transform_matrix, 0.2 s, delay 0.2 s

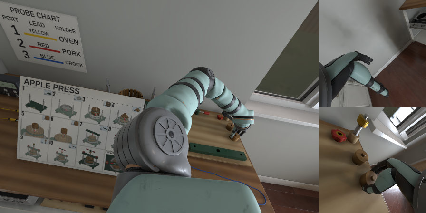R -370 -609 832, 0 0 -100, -87 -50 0, 37, tips 13 14 104, 18 64 105, 3 64 105. L 395 396 1073, 0 0 -100, -100 0 0, 81, tips 13 10 103, 18 -89 104, 3 -89 105. Base. Head -85 38. Camera 84 -86 1344, -3 -79 -62, -98 -9 16
right matrix: 0.502 -0.865 -0.002 -0.370 -0.865 -0.502 0.000 -0.609 -0.001 0.002 -1.000 0.832; gripper: 0.037; thumb: 0.013 0.014 0.104; index: 0.018 0.064 0.105; middle: 0.003 0.064 0.105
left matrix: -0.001 -1.000 -0.003 0.395 -1.000 0.001 -0.001 0.396 0.001 0.003 -1.000 1.073; gripper: 0.081; thumb: 0.013 0.010 0.103; index: 0.018 -0.089 0.104; middle: 0.003 -0.089 0.105
base: 0.000 0.000 0.000
head: -1.483 0.663

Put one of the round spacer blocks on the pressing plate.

right matrix: 0.502 -0.865 -0.002 -0.366 -0.865 -0.502 0.000 -0.608 -0.001 0.002 -1.000 0.847; gripper: 0.022; thumb: 0.014 0.029 0.101; index: 0.018 0.054 0.103; middle: 0.004 0.058 0.104
left matrix: -0.001 -1.000 -0.005 0.394 -1.000 0.001 -0.002 0.396 0.002 0.005 -1.000 1.073
head: -1.482 0.663
